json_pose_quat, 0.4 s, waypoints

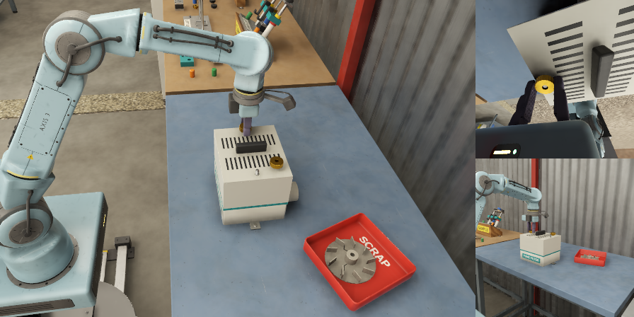R 580 102 163, 0 0 -100, -3 -100 0, 28. Base. Camera 437 -581 715, 13 72 -68, 99 -15 3
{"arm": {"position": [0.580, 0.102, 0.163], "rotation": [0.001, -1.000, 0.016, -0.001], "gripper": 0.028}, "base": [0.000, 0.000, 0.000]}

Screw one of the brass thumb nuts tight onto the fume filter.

{"arm": {"rotation": [0.001, -1.000, 0.031, -0.001], "gripper": 0.043}}
